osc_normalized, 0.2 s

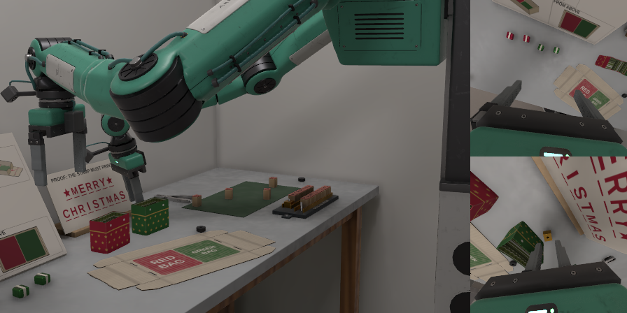R 684 -126 71, -13 -18 -97, 81 -59 0, 27. L 593 304 233, 0 0 -100, 0 -100 0, 110. Base. Camera -117 1284 486, 35 -92 -19, -94 -35 -1

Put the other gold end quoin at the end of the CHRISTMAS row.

[-0.012, -0.017, -0.134, 0.000, 0.000, 0.000, 0.50, 0.000, 0.000, 0.000, 0.000, 0.000, 0.000, -1.00, 0.000, 0.000, 0.000]
